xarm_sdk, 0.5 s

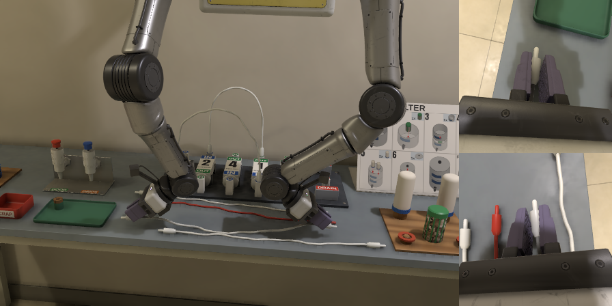R -61 -182 41, 4 -79 -61, -100 -5 0, 12. L -91 329 39, -6 78 -62, 100 7 0, 13. Base. Camera -1172 -33 678, 92 9 -38, 11 -99 2
right.set_servo_cartesian([-61.1, -182.3, 40.7, 179.8, -52.1, -87.0])
right.set_gripper_position(112)
left.set_servo_cartesian([-91.3, 328.7, 38.9, -179.9, -51.9, 94.2])
left.set_gripper_position(119)
base.move(0.0, 0.0, 0.0)

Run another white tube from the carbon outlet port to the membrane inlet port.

right.set_servo_cartesian([-16.3, -192.5, 112.7, 179.8, -32.3, -90.9])
right.set_gripper_position(1)
left.set_servo_cartesian([-44.7, 325.8, 88.0, -180.0, -32.3, 98.8])
left.set_gripper_position(1)
base.move(0.1, -0.1, 0.0)
